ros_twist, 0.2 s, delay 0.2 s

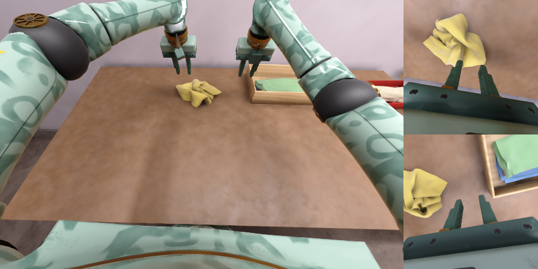R 678 -134 138, 17 0 -99, -1 -100 -1, 32. L 681 108 136, 16 -3 -99, 1 100 -3, 33. Base. Camera 169 6 479, 54 3 -84, 6 -100 0

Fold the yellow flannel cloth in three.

right_twist: {linear: {x: 0.000, y: 0.000, z: 0.000}, angular: {x: 0.00, y: 0.00, z: 0.00}}
right_gripper: {position: 0.032}
left_twist: {linear: {x: 0.000, y: 0.000, z: 0.000}, angular: {x: 0.00, y: 0.00, z: 0.00}}
left_gripper: {position: 0.033}
cmd_vel: {linear: {x: -0.003, y: 0.037}, angular: {z: 0.00}}
